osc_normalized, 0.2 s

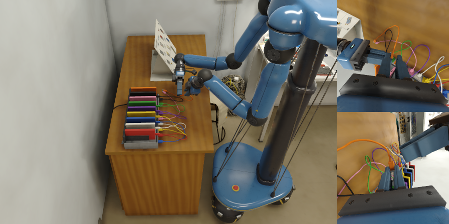R 498 -41 881, -11 86 -50, -10 49 87, 11. L 451 -23 910, 42 -38 -82, -18 85 -49, 18. Base. Camera 322 1218 1915, 14 -72 -68, -98 -18 -1

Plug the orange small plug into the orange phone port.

[0.000, 0.000, 0.000, 0.000, 0.000, 0.000, 0.99, 0.046, -0.043, -0.094, 0.008, 0.016, 0.012, 0.62, 0.000, 0.000, 0.000]
